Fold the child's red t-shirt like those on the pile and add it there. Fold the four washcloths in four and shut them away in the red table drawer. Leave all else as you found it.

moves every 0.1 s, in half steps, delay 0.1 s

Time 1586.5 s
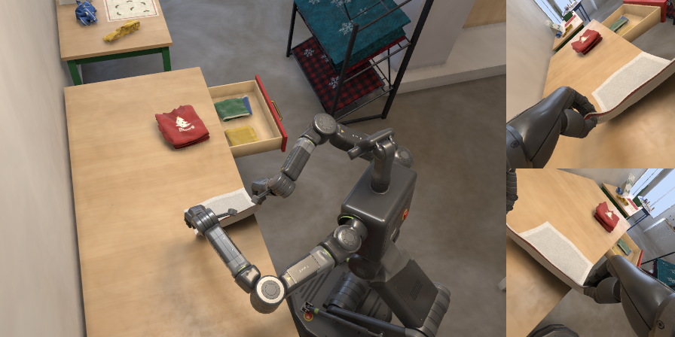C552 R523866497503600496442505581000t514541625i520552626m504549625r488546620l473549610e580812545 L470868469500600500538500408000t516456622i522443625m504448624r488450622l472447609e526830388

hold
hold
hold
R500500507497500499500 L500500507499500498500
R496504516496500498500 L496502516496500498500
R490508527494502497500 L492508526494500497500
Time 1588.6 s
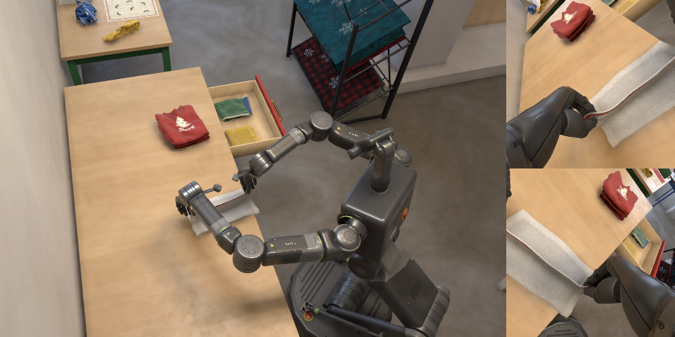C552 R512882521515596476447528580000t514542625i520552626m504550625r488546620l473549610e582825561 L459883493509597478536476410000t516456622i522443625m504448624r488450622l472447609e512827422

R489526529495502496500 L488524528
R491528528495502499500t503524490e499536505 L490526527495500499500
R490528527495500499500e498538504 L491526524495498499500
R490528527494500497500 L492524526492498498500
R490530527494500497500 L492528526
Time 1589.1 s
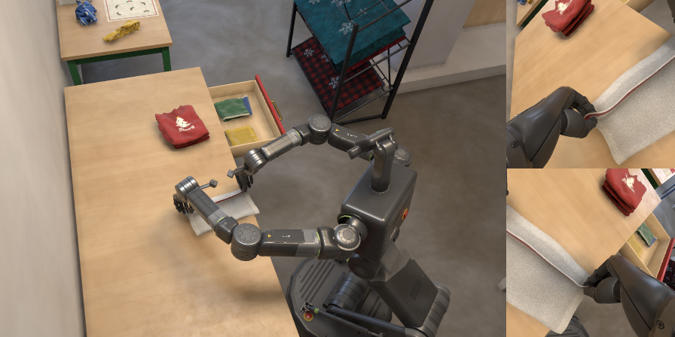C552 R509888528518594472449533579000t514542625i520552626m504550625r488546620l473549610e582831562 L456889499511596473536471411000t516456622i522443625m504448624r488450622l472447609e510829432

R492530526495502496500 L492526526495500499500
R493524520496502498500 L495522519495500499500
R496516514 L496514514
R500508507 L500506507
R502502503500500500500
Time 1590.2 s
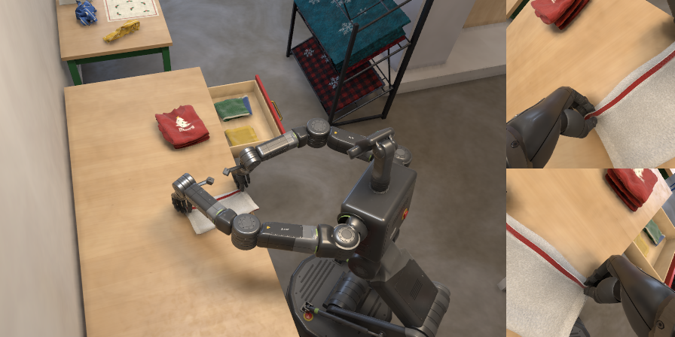C552 R507895533520593469450537579000t514542625i520552626m504550626r488546620l473549610e582837562 L454895504513594469536466413000t516456622i522443625m504448624r488450622l472447609e510833444

hold
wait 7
R502496503r500501500 L502496503
Rt503521491i500486494m501496497 L500496504t501488495i498511496m500501499r500499500l500499500
R501494506t501508496i500496498m500502499r499507501l500504500 L501494506t500498499i499504498m500497500r500495500l500495500
R500494507t500502499i500498499r499506501l499505500 L500494504t499507501i499500499m500495501r500492500l500494500
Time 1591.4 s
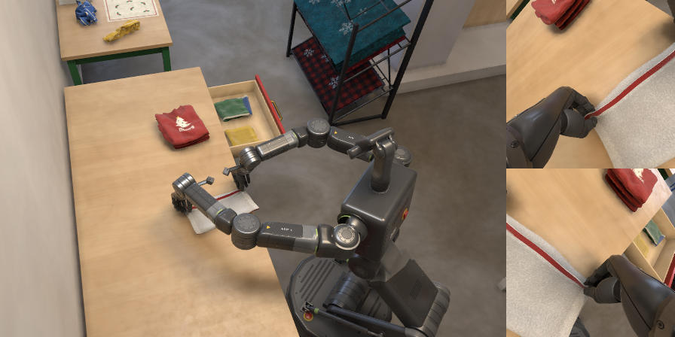C552 R506895533520593469450537578000t515542625i522552626m504551626r488547620l473549610e582836562 L454895504513594469536466413000t516456622i521443625m504448624r488449622l472447609e510833445

R500494507t499494500i499508500m500507500r500509501l500509500 L500492504t499513502i500495500m500490502r500489500l500491500
R500494504t500497500i499502499m500504500r500504501l500505500 L500492504t499511502i500498500m500494501r500495500l500494500
R500492504t500491499i499507498m501509500r500508501l500505499 L501492506t500511501i500492500m500492500r500492500l500492500
R500490507t500497500i499501499m500502500r500503500l500503500 L500490507t500503500i500497500m500498500r500497500l501496500
R500490507t500493500i500506500m500506500r500507500l500507500 L500490507t500506500i500494500m500494500r500493500l501493500
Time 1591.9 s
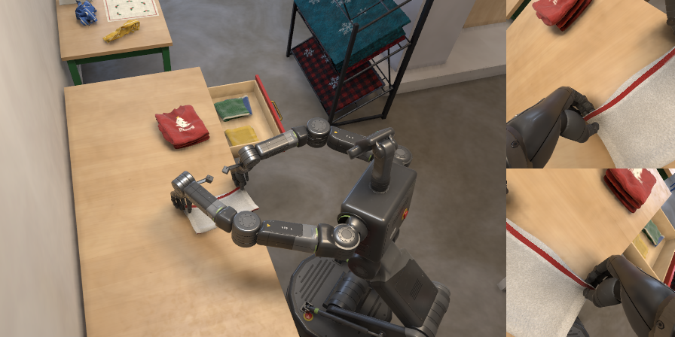C552 R506894534520593469450537579008t515536624i521558625m504559625r488558622l473558609e582836562 L453894505513594469536466413018t515470624i521437625m504437625r487437621l472435609e510833447

R500492507t500497500i500503500m500503500r500504500 L500490507t500502500i500498500m500498500r500497500l500497500
R500490507t500492500i500508500m500508500r500509500l500508500 L500490507t500506500i500494500m500494500r500494500l500494500
R500488507t500498500i500502500m500502500r500503500l500503500 L502488508t500502500i500498500m500498500r500498500l500498500
R501486506t500493500i500506500m500506500r500506500l500507500 L501484506t500506500i500494500m500495500r500495500l500494500
R502482503t501497500i500502500m500502500r500502500l500503500 L502482503t500503500i500498500m500498500r500498500l500497500
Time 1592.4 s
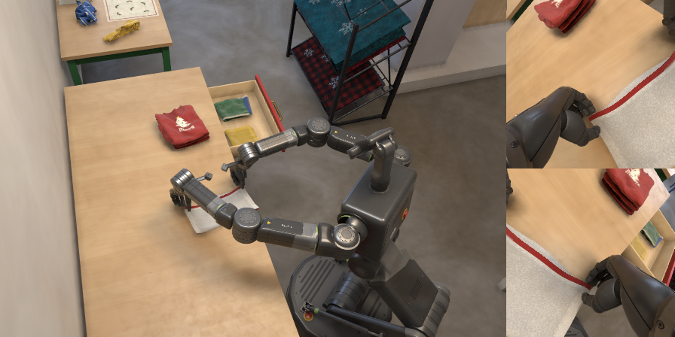C552 R505892536520593469450537579021t514529624i521565625m504565625r488566622l473567609e582835562 L452892507513594469536466413028t515475624i521431625m504431625r487431622l473429609e511833450

R503472501505498504500t501492500i500508500m500507500r500507500l500508500 L502474499504496502500t500504500i500496500m500496500r500496500l500496500
R504462495512498509500t500498500i500502500m500502500r500502500l500502500 L504464495510494506500t500503500e497478463
R507448492516496512500t500495500i500505500m500505500r500505500l500505500 L507448492516494507500i500498500l500498500
R509438488518496511500l500502500e503458498 L510438489516494507500t500502500i500498500m500498500r500498500l500498500
R508438490518496511500t500497500i500503500m500503500r500503500l500503500e504454495 L508436490516492507500
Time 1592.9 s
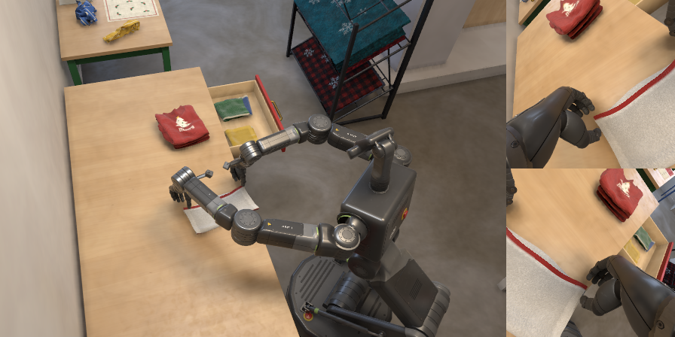C552 R505884536515596477447528580035t515522624i521572625m504572625r488572622l473575609e583829563 L452884507511596476540474412038t515480624i521427625m504427625r487426622l472424609e510827441

R508444493516496512500t500498500 L508440490516492507500
R509452499514490513500m500501500r500501500 L510446489515488510500
R510456506512480512500 L515450489515484510500
R513460511509476511500 L521454488516482512500
R515460517509474511500 L528456488516482512500
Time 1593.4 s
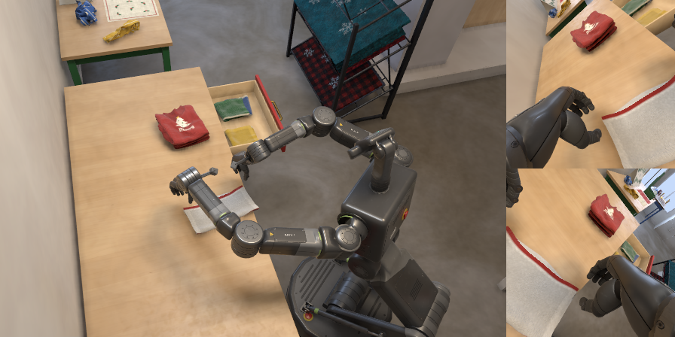C552 R506873535508599489439514578040t515519624i521574625m504574625r488575622l473576609e585822565 L454872505506599488549487414040t515480624i521426625m504426625r487425622l472423609e511823429

R518464522510474513500 L534456487514480513500
R521464527510474513500 L540458488513480511500
R525468534509476511500 L544460488513480511500
R526470540509476511500 L549460488516482512500
R527472547510474513500e550484554 L552462486516482512500e522488446
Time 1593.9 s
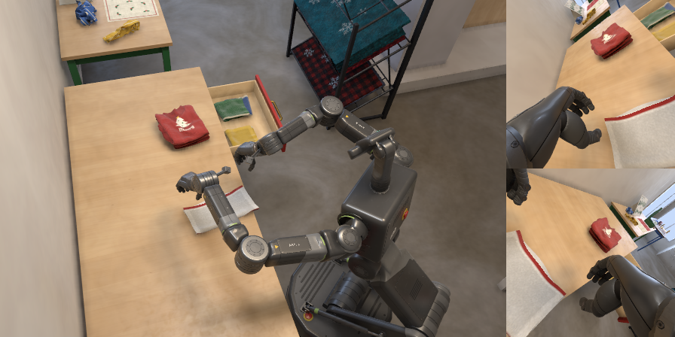C552 R510863542498600499422500562040t515519624i521574625m504574625r488575622l473576609e595817579 L462861502495600502564505423040t515480624i521426625m504426625r487425622l472423609e516819411

R529474550512474512500e552490553 L556464486515482510500
R531478556512474512500e558498556 L561466485515480510500
R530482555509478511500e558502552 L559470486513482511500
R521490536504486507500e537502532 L539482491508488507500
R509494516
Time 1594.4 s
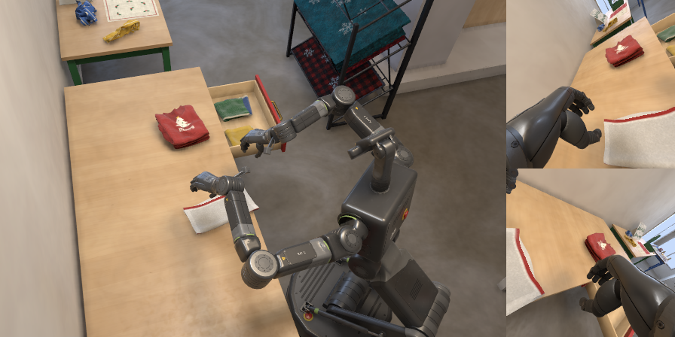C552 R516858555488599506411487544040t515519624i521574625m504574625r488575622l473576609e608815591 L475853499484598513573520435040t515480624i521426625m504426625r487425622l472423609e521818400

R501498502500498500500 L503498501
hold
L503496501500500500500
B500499503
L504496500 B500495510
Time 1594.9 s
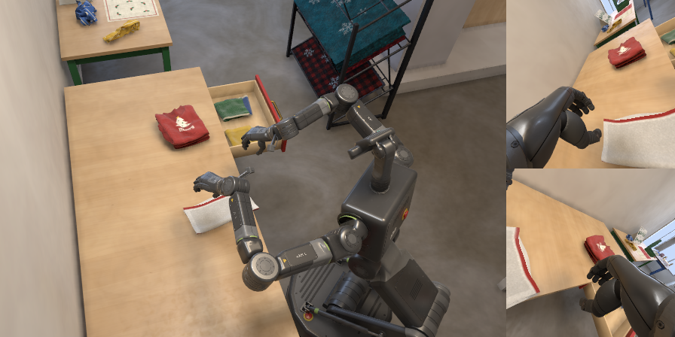C552 R516858556488599506411486543040t515519624i521574625m504574625r488575622l473576609e608816591 L476853499484598514574521436040t515480624i521426625m504426625r487425622l472423609e521818400

R504498500 B500489521
B501483533
B502477545
B502472554
B502468561
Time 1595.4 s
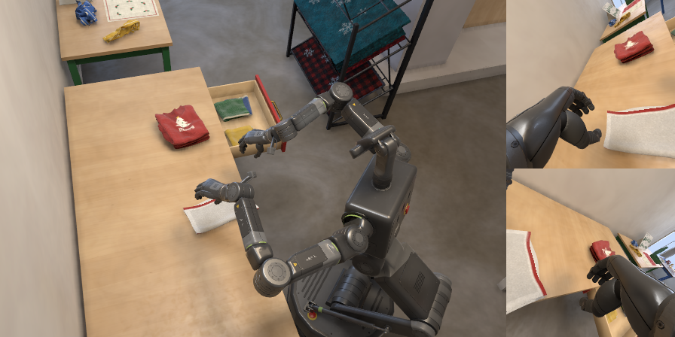C552 R512858549487599504406486532040t515519624i521574625m504574625r488575622l473576609e598816595 L478853488483598512581521445040t515480624i521426625m504426625r487425622l472423609e536818394

B502465569
B503462574
B504460579
B504459580
B504459580
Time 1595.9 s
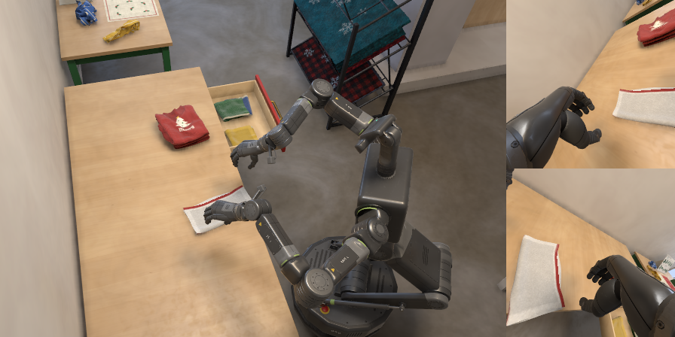C552 R506858531486599501401486507040t515519624i521574625m504574625r488575622l473576609e575816598 L489853463480598507593521468040t515480624i521426625m504426625r487425622l472423609e571818388

B503460578
B503462575
B503464571
B503468564
B502472556
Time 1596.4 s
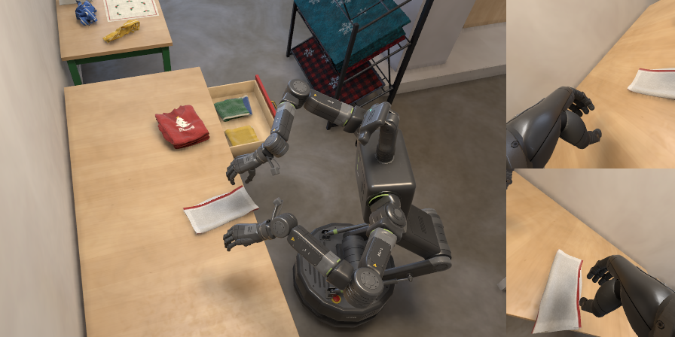C552 R504858513487599497403486481040t515519624i521574625m504574625r488575622l473576609e557816596 L505853443479598502598521493040t515480624i521426625m504426625r487425622l472423609e600818390

B501477546
B501481536
B501487525
B500493514
hold
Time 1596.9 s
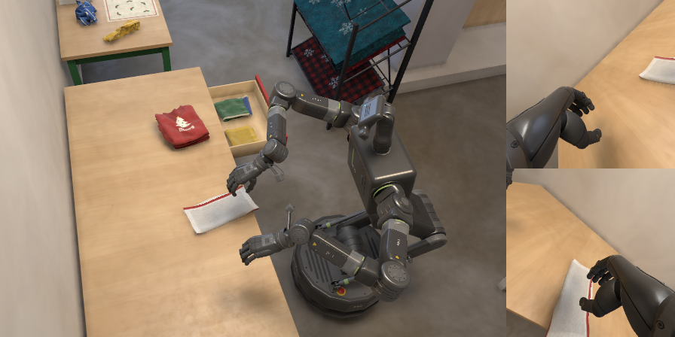C552 R506858502487599495407486466040t515519624i521574625m504574625r488575622l473576609e544815592 L517853433479598498597521508040t515480624i521426625m504426625r487425622l472423609e619818395

hold
hold
hold
R500498504
hold
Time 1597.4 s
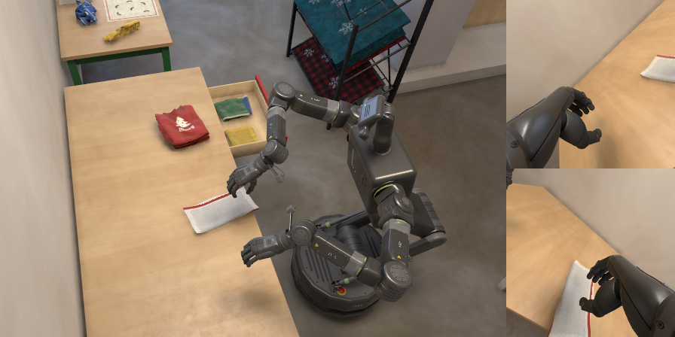C552 R506858501487599495407486466040t515519624i521574625m504574625r488575622l473576609e544816591 L518853432479598498597521509040t515480624i521426625m504426625r487425622l472423609e620818395

hold
hold
R506506510499498503500 L504500511500506500500
R509516520497498506500t500499500i500501500r500501500l500501500 L508504521500514500500
R515530533494496510500 L510510533501522502500
R519536537494494513500m500501500l500501500 L513512541499528503500
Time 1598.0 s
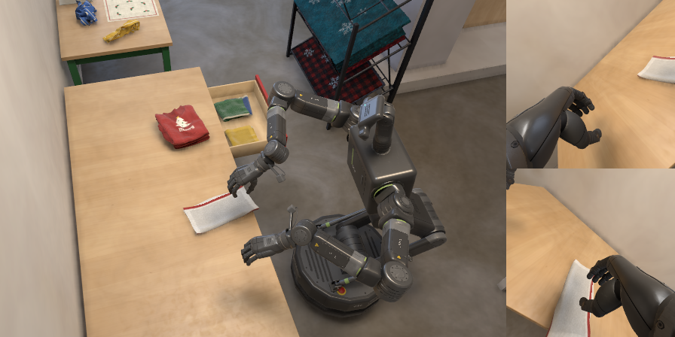C552 R507861503484599494408483465040t515519624i521574625m504574625r488575622l473577609e544818596 L519854434479598500598521503040t515480624i521426625m504426625r487425622l472423609e621819395

R522542542494494513500 L513514546499530503500
R522544542494494513500t500499500i500501500m500501500l500501500 L514514548499532503500
R521544543494494513500 L514516548501532502500
R521544543495494515500t500499500m500501500r500501500l500501500e512532549 L513516546501532502500
R522542542495494515500e515530549 L513514546501532502500
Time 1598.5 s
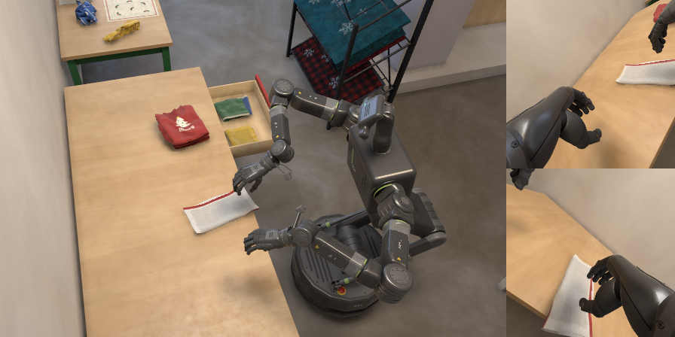C552 R510870512475596488412472462042t515518624i521575625m504575625r488576622l473578609e546825607 L521858444478597504595523481040t515480624i521426625m504426625r487425622l472423609e621821394

R522544542494494513500t500499500i500501500m500501500r500501500l500501500e517536548 L514514548501532502500
R522544542494494513500e519542552 L514514548501532502500
R521544543494494513500e522542550 L513514546501532502500
R517534537495496512500 L511510538501526502500
R513524527496496509500 L508506530501520502500
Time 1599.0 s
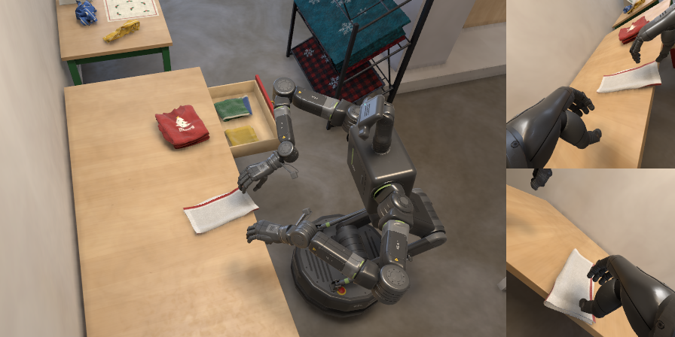C552 R515882522463591481419459459044t515517624i521576625m504577625r488577622l473579609e551835621 L524862456479597512585524454040t515480624i521426625m504426625r487425622l472423609e619823395

R510514513 L506504515
R505504504 L503502505500504500500
hold
hold
hold
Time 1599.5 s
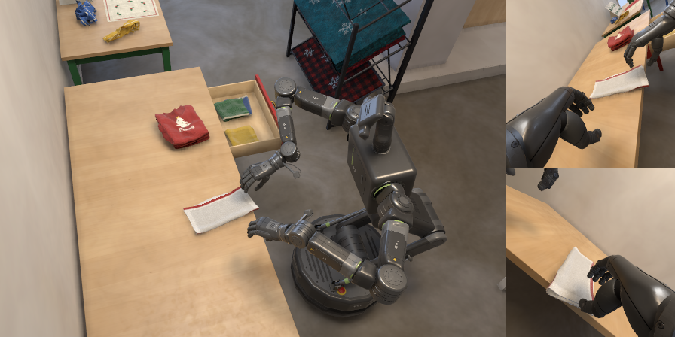C552 R517885524461590480420456458044t515517624i521576625m504577625r488577622l473579609e552837623 L525863459479597513582525448040t515480624i521426625m504426625r487425622l472423609e619824395

R501516502498500504500t500498500i500502500m500502500r500502500l500502500
R503536501495500507500t500497500i500503500m500503500r500503500l500503500
R504548502495498507500r500503500
R501542502496498509500t500497500i500502500m500502500r500503500l500502500
R501536502496498509500i500502500m500502500l500502500e504530500
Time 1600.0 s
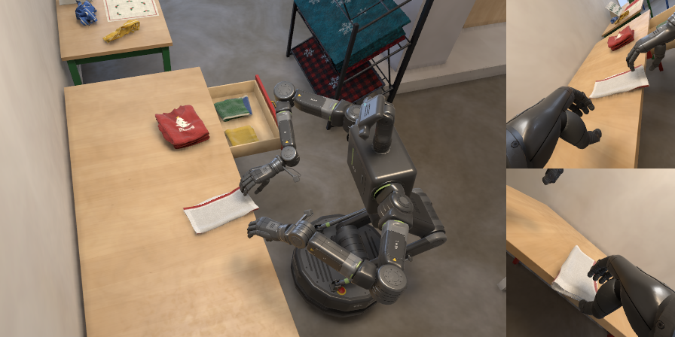C552 R517892524457587477423451459050t515514624i521579625m504580625r487580622l473582609e553844623 L525863459479597513582525448040t515480624i521426625m504426625r487425622l472423609e619824395

R502532499495498507500t501500500i500499500m500499500r500499500l500499500e503526498
R499524498e501516497
R499522498501500497500t500503500i500498500m500497500r500497500l500499500
R497518499505500493500t500504500m500499500r500497500l500497500
R495514499506500490500t500510499i500496500m500498499r500496500l500495500
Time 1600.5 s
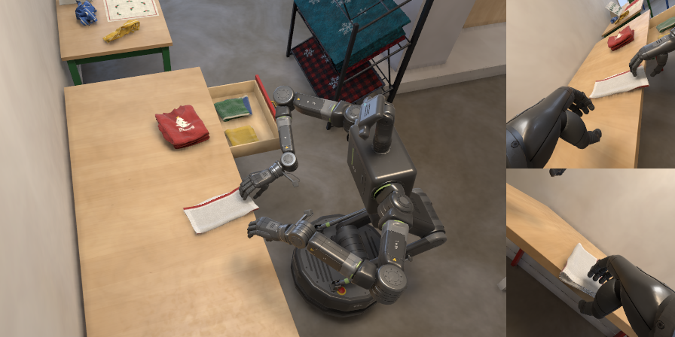C552 R516899524456586476424449459048t515515624i521578625m504578625r487579622l473581609e553848623 L525863459479597513582525448040t515480624i521426625m504426625r487425622l472423609e619824395

R495508499504500491500t500504500m500496500l500497500
R499504498503500494500t500504500m500498500r500496500l500496500
R501502502499500503500t500499500r500498500l500499500
R504504502494500510500t500502500i500496500m500495500r500497500l500496500
R505506504491500517500
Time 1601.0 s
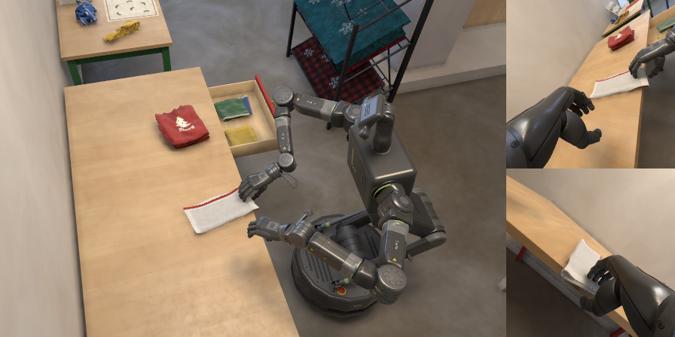C552 R515901524457587477423451458039t515521624i521575625m504576625r488573622l473576609e553849622 L525863459479597513582525448040t515480624i521426625m504426625r487425622l472423609e619824395

R507504505489500518500t500503500i500496500r500496500l500496500
R508504507489500518500t500499500i500498500m500498500
R508504507489500518500t500504500i500497500r500496500l500497500
R508502507491500517500t500500501i500498500m500497500r500498500l500499500e509524504
R508502507489500518500t500503500i500495500m500494500r500497500l500497500e509522504
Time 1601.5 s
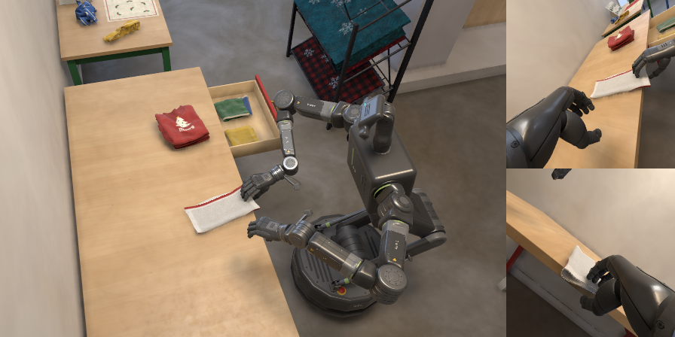C552 R516901524445578470432437463033t515524624i521572625m504573626r488569622l473571609e556856624 L525863459479597513582525448040t515480624i521426625m504426625r487425622l472423609e619824395

R509502504489500518500t500503500i500495500
R507502505489500518500t500505500i500495500m500494500r500497500l500496500
R507502505491500517500t500502500i500497500m500497499r500497500
R507504505489500518500t500505499i500496499m500497499r500495500l500495500
R507504505491500519500t500501500i500497500m500496499r500498500l500498500
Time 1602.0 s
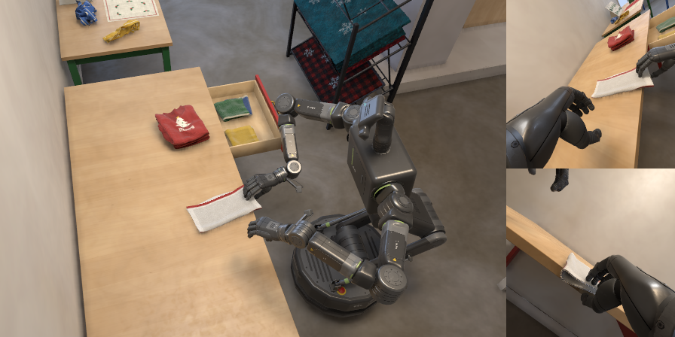C552 R517901525434566464442425469024t515528624i521567626m504567626r488564622l473566610e558862625 L525863459479597513582525448040t515480624i521426625m504426625r487425622l472423609e619824395

R506502503491500517500t500501500m500499500r500497500l500497500
R504500502494500510500t500507498i500495499m500497499
Rt500503501i500495500m500495500r500497500l500497500
R503496501499500503500t500503501i500494500
R503496501t500501501i500494500m500495500r500496499l500498500
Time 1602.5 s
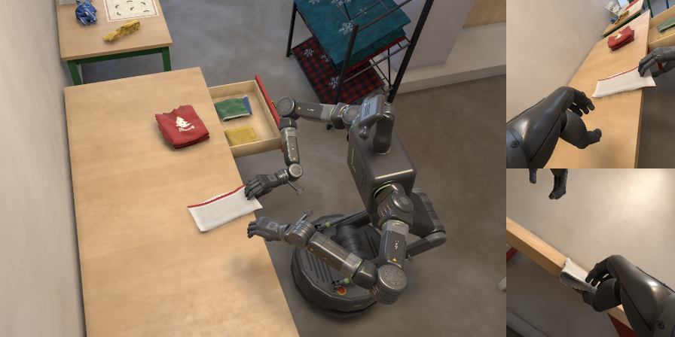C552 R518901525429559461448419472016t515533625i521563626m504564626r487562622l473562610e560865625 L525863459479597513582525448040t515480624i521426625m504426625r487425622l472423609e619824395

R503494501t500503499i500496499m500497499r500495499l500496500
R503494501t501512496i500492497m501495498r500494500l500495500
R501494502t501519494i499488496m501494498r500495500
R501494502t502519493i499488496m500494498
R504494502t502514494m500495498
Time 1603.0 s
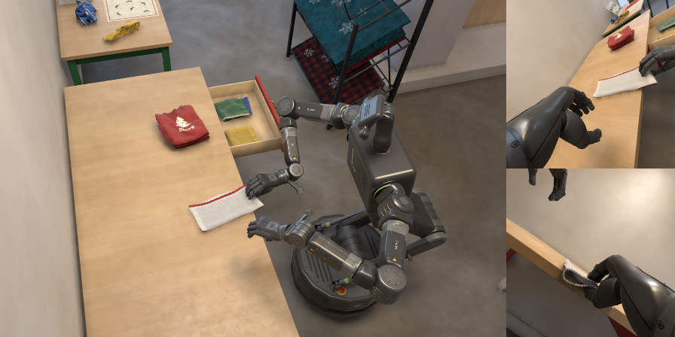C552 R518900525429559461449419472001t516542622i521558625m504559625r487556622l473557610e560864625 L525863459479597513582525448040t515480624i521426625m504426625r487425622l472423609e618824395

R506494503t502514494m500495498r500498500l500499500
Ri500489496
R503498501498500501500
Rm500495498
Rl500499500
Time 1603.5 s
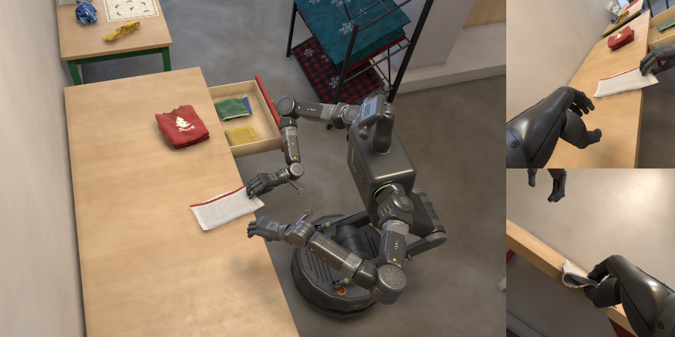C552 R518899525429558461449419472000t516543622i521558625m504558624r487554622l473556609e560864625 L525863459479597513582525448040t515480624i521426625m504426625r487425622l472423609e618824395

R501498502
Rr500499499
Ri499488496
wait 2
R506496503t501514494e497492499
R514492508501502497500r500499500
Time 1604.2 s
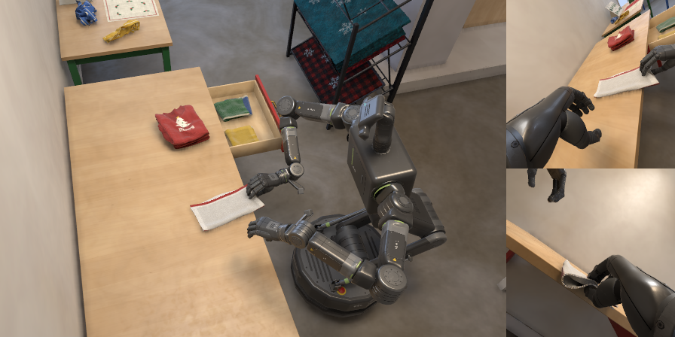C552 R518899525429558461449419472000t516542622i521558625m504558624r487554621l473555609e560865625 L525863459479597513582525448040t515480624i521426625m504426625r487425622l472423609e618824395

R523486512502502496500
R528482516502502496500t502515494
R531482517502502496500
R531482517501502495500
R533484518504502491500
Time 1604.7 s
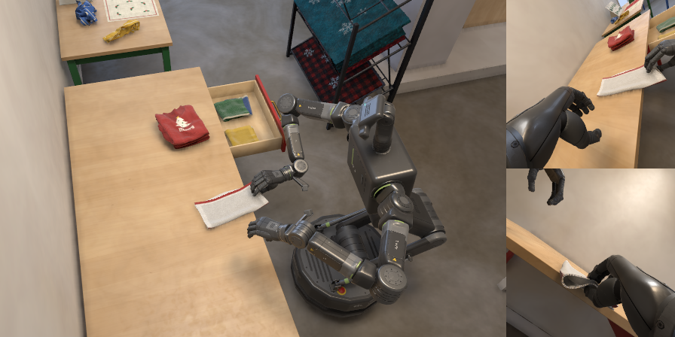C552 R524896528430561463446421472000t516543622i521558625m504558624r487553621l473555609e562863629 L525863459479597513582525448040t515480624i521426625m504426625r487425622l472423609e619824395

R536484518508500486500l500499500
R536484518511500482500e500472516
R531482517511500480500
R515480510512500477500
R501476502512500477500
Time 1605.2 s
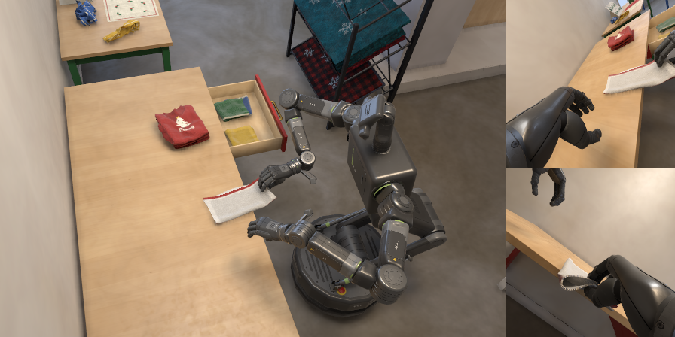C552 R532894532437571467437430467000t516543622i521558625m504558624r487553621l473554609e562858632 L525863459479597513582525448040t515480624i521426625m504426625r487425622l472423609e618824395

R490470494514500476500
R483466491514500476500
R477462488513500474500m501495499
R473462486513500474500
R472464484513500474500
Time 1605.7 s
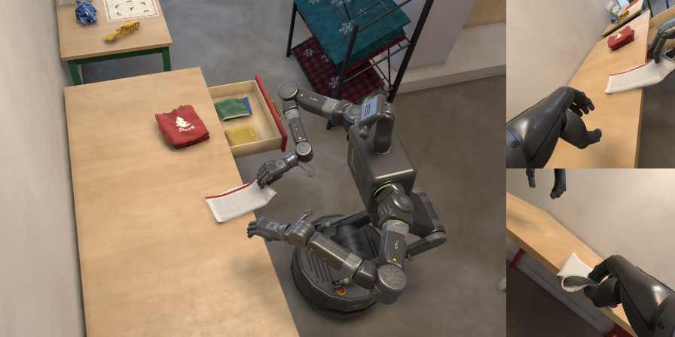C552 R530887531454585476424448461000t516543622i521558625m504557624r487553621l473554609e558847631 L525863459479597513582525448040t515480624i521426625m504426625r487425622l472423609e618824395

R473470486514500476500i499488496m500495498r500499500e479442475
R473474486512500477500
R471476487511500480500
R470478485509500481500
R468480484511500482500t502516493i500488495l499499500
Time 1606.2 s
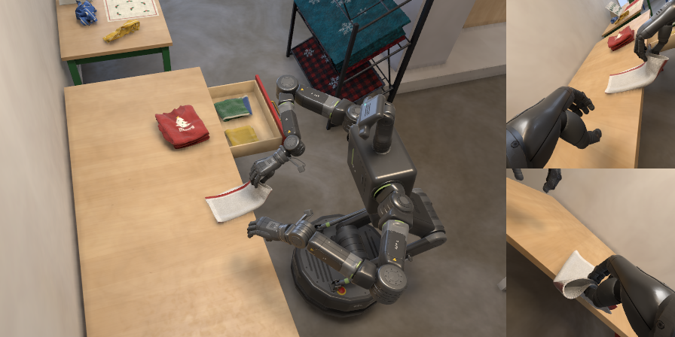C552 R523881528472595486416469456000t516542623i520557625m504556625r487552621l473554609e553835625 L525863459479597513582525448040t515480624i521426625m504426625r487425622l472423609e619824395

R467482482509500483500
R467482482508500482500
R467486482508500482500
R467490482511500482500
R467494482509500483500e484480461
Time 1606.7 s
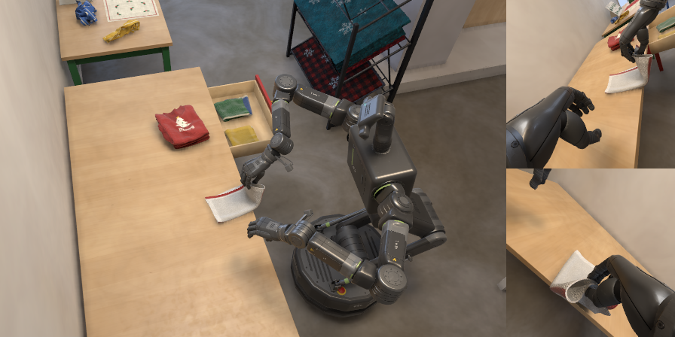C552 R515877523488599493412486454000t516542623i521557625m504556625r487552621l472553609e550828618 L525863459479597513582525448040t515480624i521426625m504426625r487425622l472423609e619824395

R467498482509500483500
R465500483507500484500
R465500483508500486500
R466502485508500486500
R468504484508500486500
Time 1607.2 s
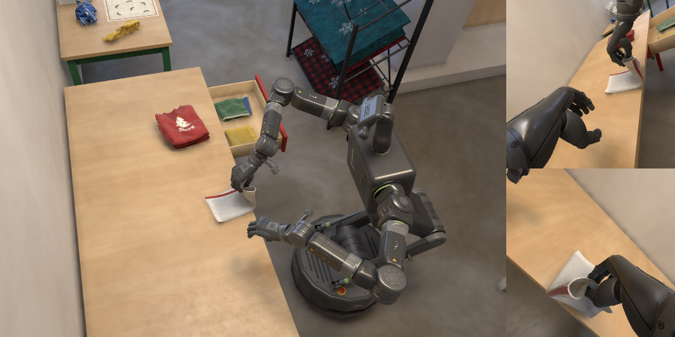C552 R506877519503600502412504454000t516542623i521557625m504556625r487552621l472553609e545825606 L525863459479597513582525448040t515480624i521426625m504426625r487425622l472423609e619824395

R467504482507502484500
R467504482508502486500
R468506484508500486500
R469508486508500486500
R469512486506500487500
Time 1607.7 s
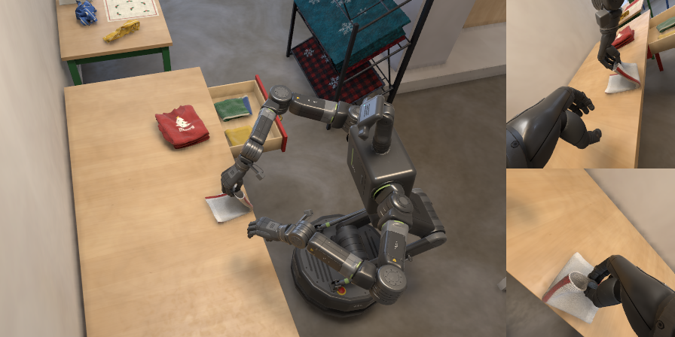C552 R499879515515599508412517455000t516542623i521557625m504556625r487552621l472553609e543826596 L525863459479597513582525448040t515480624i521426625m504426625r487425622l472423609e619824395

R469514486506500487500
R469518486506500487500
R471518487506500487500
R478516490506500490500
R484512493505500493500
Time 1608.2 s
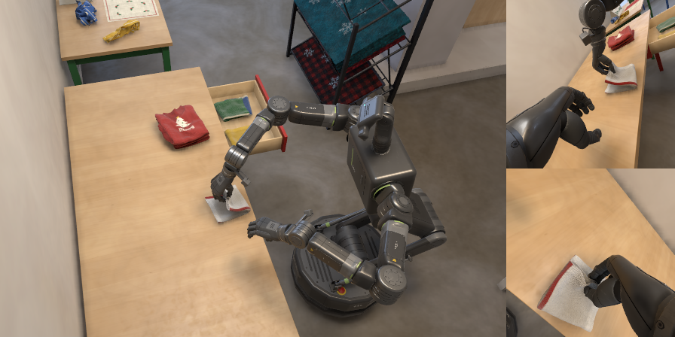C552 R491883511527595514415530456000t516542623i521557625m504556625r487552621l472553609e541829583 L525863459479597513582525448040t515480624i521426625m504426625r487425622l472423609e619824395

R494506497 L502496503
hold
hold
hold
hold
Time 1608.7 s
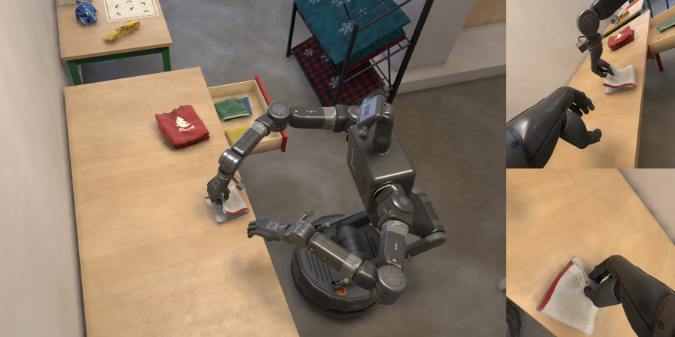C552 R489885510530594516417534457000t516542623i521557625m504556625r487552621l472553609e541830578 L525863459479597513582525448040t515480624i521426625m504426625r487425622l472423609e619824395

hold
R493504500502500499500
R486510496502500496500
R484516493501502495500
R484516493501502495500
R483516494
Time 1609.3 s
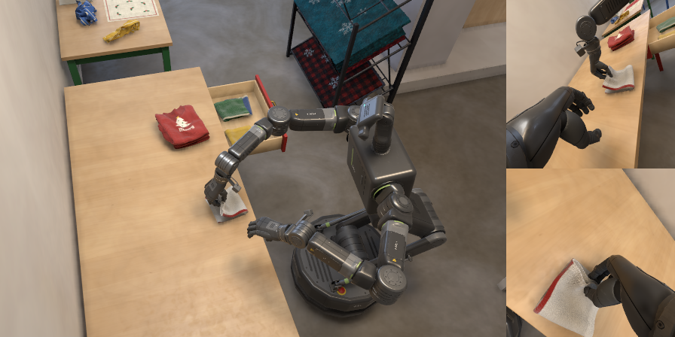C552 R486887509533593517417537458000t516542623i521557625m504556625r487552621l472553609e542832571 L525863459479597513582525448040t515480624i521426625m504426625r487425622l472423609e619824395

R483514494502500496500
R483514494502500496500
R484514493502502496500
R482514492502502496500
R486514496e543514380
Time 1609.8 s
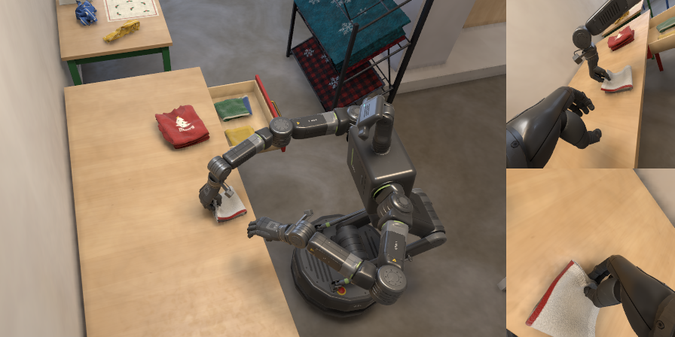C552 R481891506537591518418541459000t516542623i521557625m504556625r487552621l472553609e545835556 L525863459479597513582525448040t515480624i521426625m504426625r487425622l472423609e619824395

R497510499502500499500e542508401
Re524504449
R504500507
hold
hold
